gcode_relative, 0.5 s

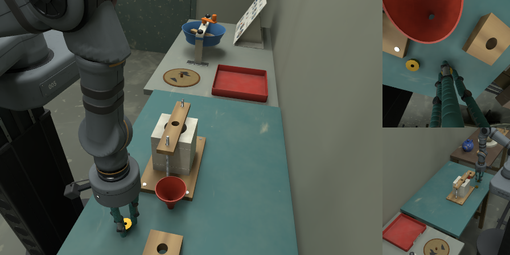R 381 -157 17, 0 0 -100, 97 -26 0, 30. Base. Camera 612 -463 628, -19 75 -63, 96 28 5

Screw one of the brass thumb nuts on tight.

G91 G1 X5.3 Y14.2 Z61.5 A0.4 B0.1 C17.0 S19.0
